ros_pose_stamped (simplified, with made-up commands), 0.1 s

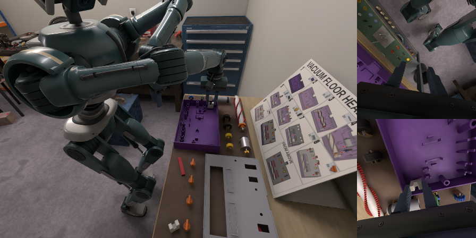R 483 112 57, -1 0 -100, -100 2 1, 25. L 235 47 91, 0 0 -100, -63 77 0, 48. Base. Camera 430 -528 507, -13 74 -66, 99 14 -4
right_pose: {position: {x: 0.4833, y: 0.1120, z: 0.0566}, orientation: {x: 0.701, y: -0.713, z: -0.003, w: 0.003}}
right_gripper: {position: 0.0253}
left_pose: {position: {x: 0.2354, y: 0.0466, z: 0.0908}, orientation: {x: 0.336, y: -0.942, z: -0.002, w: 0.000}}
left_gripper: {position: 0.0479}
base: {forward: 0.0000, left: 0.0000, turn_left: 0.000}

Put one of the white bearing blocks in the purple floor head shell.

right_pose: {position: {x: 0.4833, y: 0.1118, z: 0.0513}, orientation: {x: 0.701, y: -0.713, z: -0.002, w: 0.003}}
right_gripper: {position: 0.0209}
base: {forward: -0.0001, left: 0.0001, turn_left: 0.000}
